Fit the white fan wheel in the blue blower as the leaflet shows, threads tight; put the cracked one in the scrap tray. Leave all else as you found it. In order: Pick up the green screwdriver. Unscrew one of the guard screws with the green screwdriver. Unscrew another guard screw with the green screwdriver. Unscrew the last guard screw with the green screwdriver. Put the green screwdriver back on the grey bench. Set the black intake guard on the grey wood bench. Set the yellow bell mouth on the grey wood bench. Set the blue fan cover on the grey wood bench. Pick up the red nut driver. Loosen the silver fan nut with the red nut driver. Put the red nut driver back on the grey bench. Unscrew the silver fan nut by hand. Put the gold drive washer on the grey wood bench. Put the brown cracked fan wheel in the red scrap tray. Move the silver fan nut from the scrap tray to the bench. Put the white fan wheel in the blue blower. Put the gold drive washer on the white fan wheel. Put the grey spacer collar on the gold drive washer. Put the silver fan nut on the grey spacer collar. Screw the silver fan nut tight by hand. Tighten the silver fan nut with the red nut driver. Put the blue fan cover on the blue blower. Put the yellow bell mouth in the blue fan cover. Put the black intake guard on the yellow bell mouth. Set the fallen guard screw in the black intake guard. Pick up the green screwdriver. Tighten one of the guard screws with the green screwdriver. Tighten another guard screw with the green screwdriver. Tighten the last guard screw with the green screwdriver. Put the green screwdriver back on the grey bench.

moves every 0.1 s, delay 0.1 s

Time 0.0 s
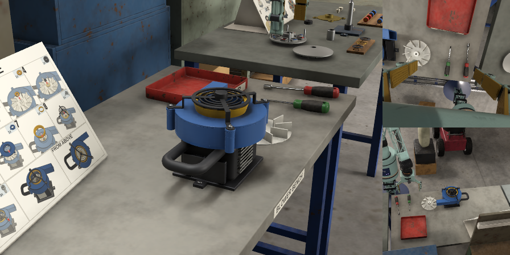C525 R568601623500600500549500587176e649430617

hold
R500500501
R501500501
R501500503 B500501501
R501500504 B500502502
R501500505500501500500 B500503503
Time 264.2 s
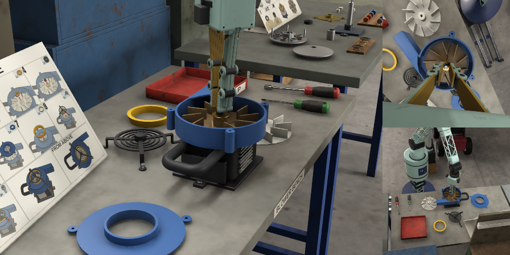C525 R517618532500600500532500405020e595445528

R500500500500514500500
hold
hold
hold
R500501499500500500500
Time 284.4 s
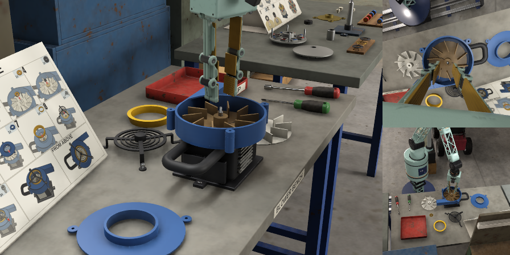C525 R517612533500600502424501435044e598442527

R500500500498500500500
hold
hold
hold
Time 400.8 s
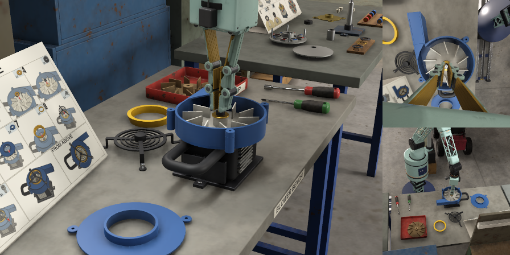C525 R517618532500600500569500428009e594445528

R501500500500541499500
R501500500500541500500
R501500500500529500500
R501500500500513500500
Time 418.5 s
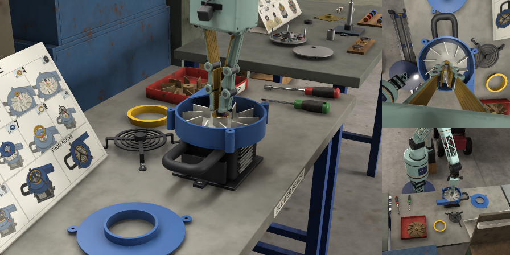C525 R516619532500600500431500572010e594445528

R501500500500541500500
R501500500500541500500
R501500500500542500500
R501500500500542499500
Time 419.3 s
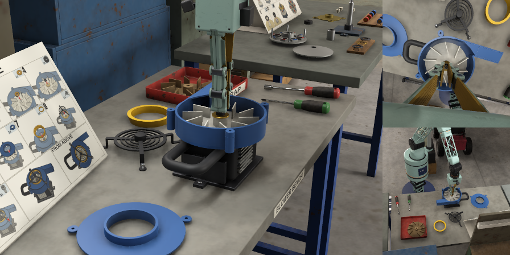C525 R516619532500600500543500590010e594445528

R501500500499541499500
R501500499499542500500
R501500499500542500500
R501500499500541500500
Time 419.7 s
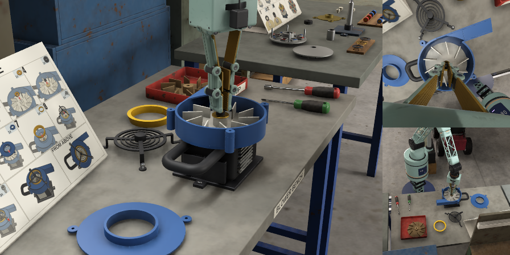C525 R517619532500600500587500550010e594445528

R501500499500541499500
R501500499500541500500
R501500499500541500500
R500500500499542500500
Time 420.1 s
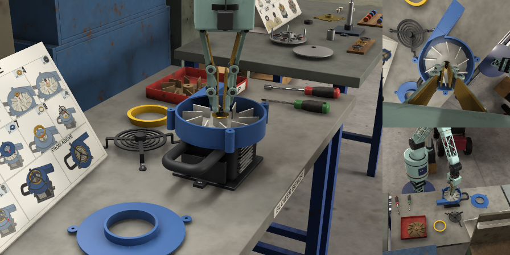C525 R517619532500600501600500492010e594445527

R500500500499541499500
R500500500500541500500
R501500500501541500500
R501500500500542500500
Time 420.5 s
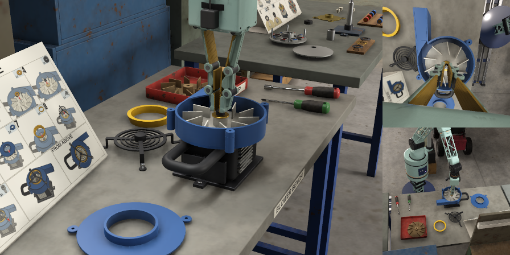C525 R517619532500600500578500437009e594445528

R500500500499541500500
R500500500500541500500
R501500500501539500500
R501500500500526500500
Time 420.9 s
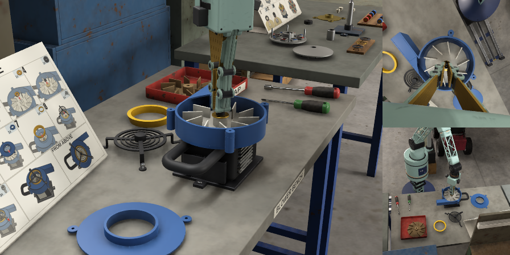C525 R517619532500600500528500404009e594445528

R501500500499511500500
hold
hold
R500500500500500500511
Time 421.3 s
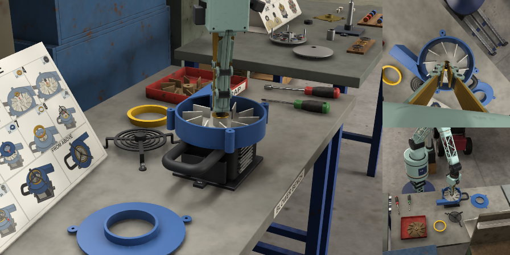C525 R517619532500600500512500401009e594445528

hold
hold
hold
R500499500
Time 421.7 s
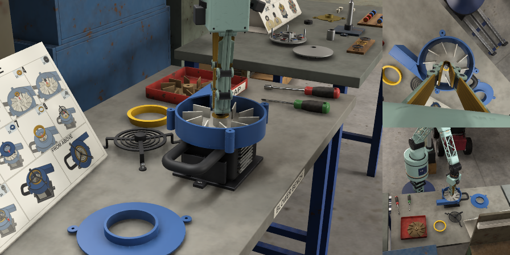C525 R517619532500600500512500401020e594445528

R500495500
R501489501500499500538
R509486511500492500500
R518487525500484499500
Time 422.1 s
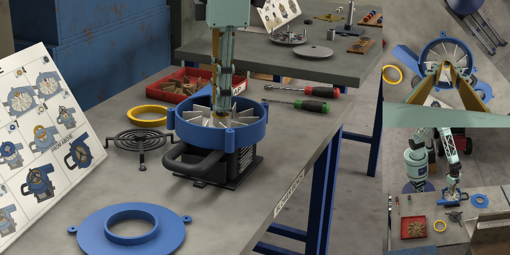C525 R517616532500600500514500401036e596444528

R527491537500477500500
R532496544500472500500
R535500547501470499500
R534501548501470499500
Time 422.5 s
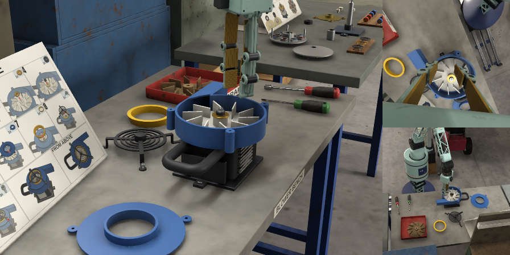C525 R529613548499600499547500412058e604439535

R534502547501470499500
R534503547501470499500
R534507547502470499500
R534511546502470499500
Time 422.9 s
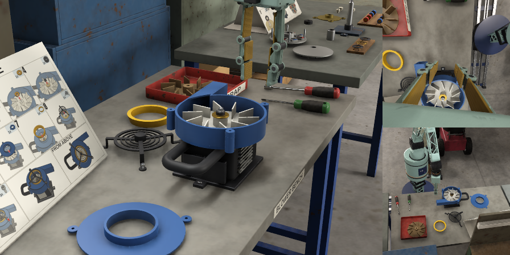C525 R543614567499600498580500440058e612436545

R534513546502470499500
R533515545502471498500
R533516545502471498500
R533516546502471499500
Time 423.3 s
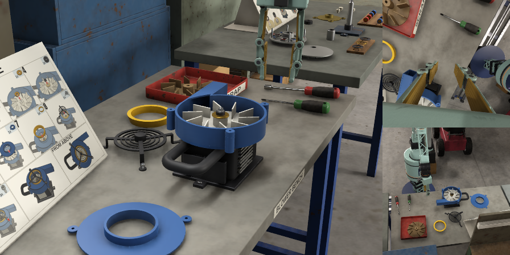C525 R557619586499600498598501479058e616436557

R533516546502471499500
R533516545503471499500
R533516545503471499500
R534516545502471499500
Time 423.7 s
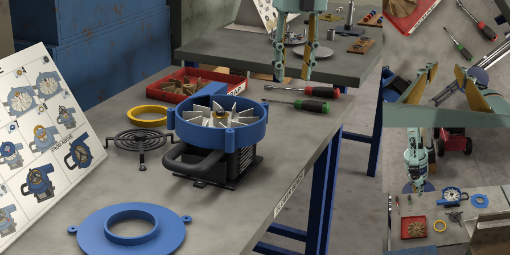C525 R571626604499600498598502522058e619438570

R533516546502471499500
R533516546502471499500
R533516546503471499500
R533517546503471499500
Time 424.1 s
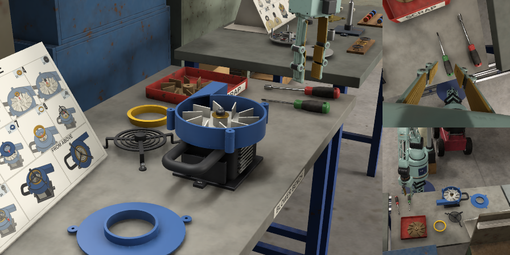C525 R586632623498600498580503560058e624442585

R533516546503471498500
R532516545502472498500
R527514538502477499500
R521510529502483499500
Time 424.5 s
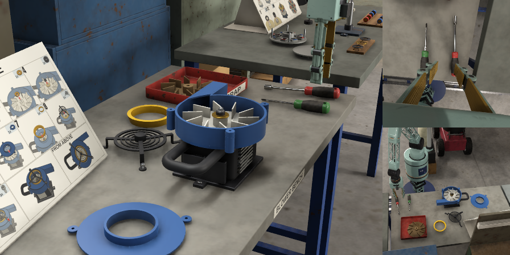C525 R599639641499600498548502587058e629447600

R512505516503490499500
hold
hold
hold
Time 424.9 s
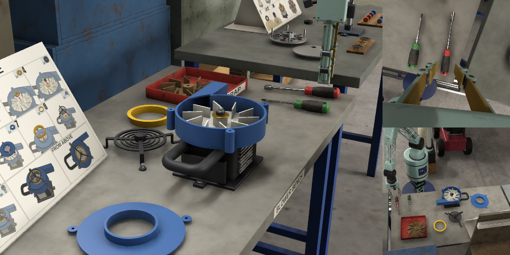C525 R604641646499600499537501593058e633449606

hold
R500514498
R501527497
R501532498
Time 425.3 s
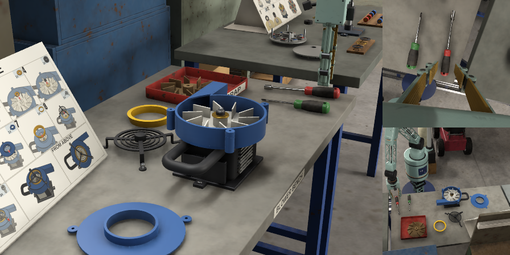C525 R604644646500600500537500593058e631450606

R501525499
R500514500
hold
hold
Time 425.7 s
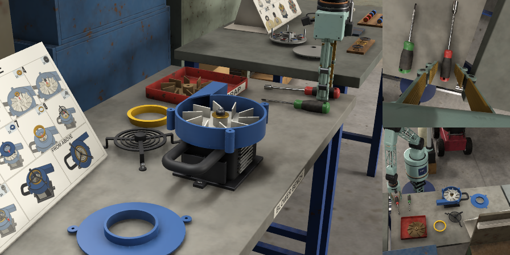C525 R604653646500600500537500593058e626457613

R500500500500500500460
R500501500500500500460
R500500500500500500460
R500500500500500500460
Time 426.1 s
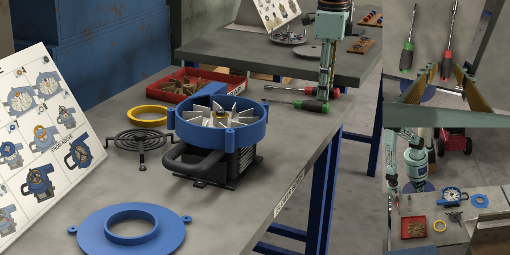C525 R604653646500600500537500593052e626457613

R500500500500500500460
R500500500500500500467
R500498500
R500488500
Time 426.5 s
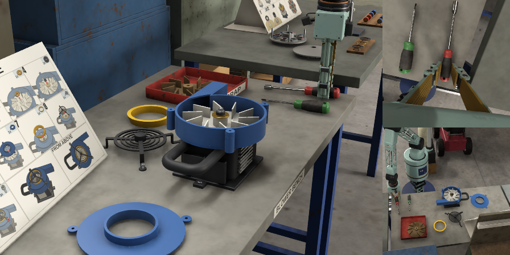C525 R604653646500600500537500593032e626457613

R500477500
R500473500
R500478500
R500488500
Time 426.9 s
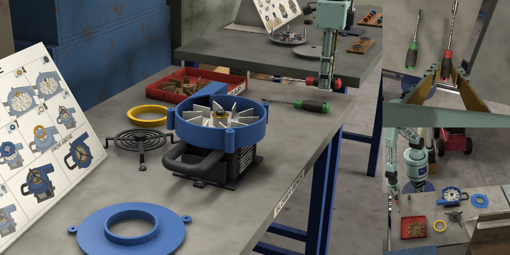C525 R604645646500600500537500593032e630452608

hold
hold
hold
R498488506498496493500
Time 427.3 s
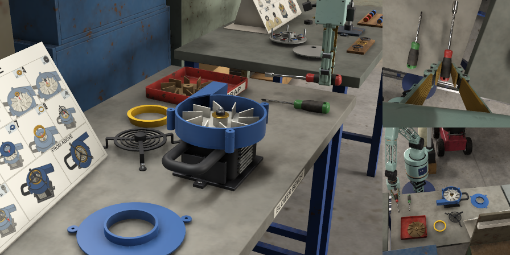C525 R604643646500600500537500593032e631450606

R496476512496491486500
R494467518495487479500
R492465520496485476500
R488464520497484474500
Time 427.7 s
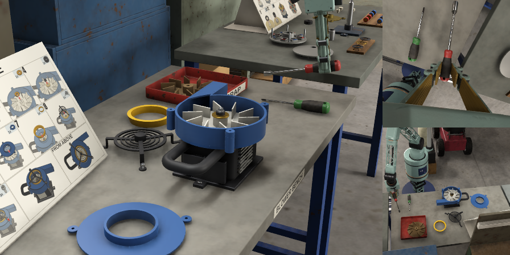C525 R602633651520598495524500597032e627451604

R484464520498484472500
R478467518500484472500
R474469515502483472500
R470471511503483472500
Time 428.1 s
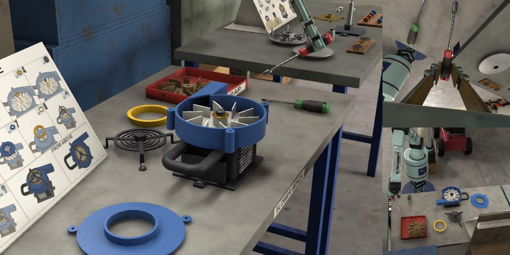C525 R595618658553585498503500600032e611459603

R467474508505482472500
R464477503506482471500
R463480499507483472500
R461484494509483472500
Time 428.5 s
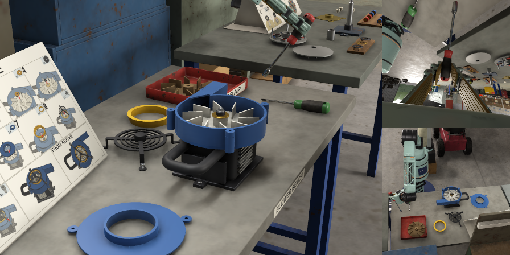C525 R582607661578560517479500598032e589474598

R461488490510483473500
R460494485512482474500
R461500482513482474500
R463508479514482475500
